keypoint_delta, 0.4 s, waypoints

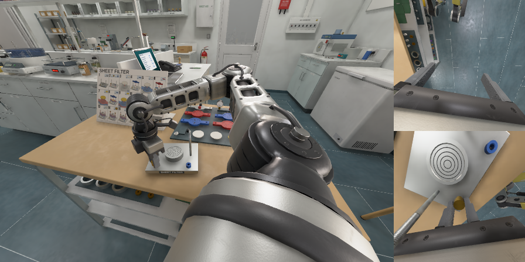R -151 362 313, 0 100 0, 65 0 -76, 24. L -429 38 -113, 0 100 0, -47 0 -88, 110. Base. Head -62 36. Camera 1209, 0 59 81, 100 0 0

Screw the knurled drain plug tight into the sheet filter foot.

R501500500487500501513500499 L500500500 B500500500
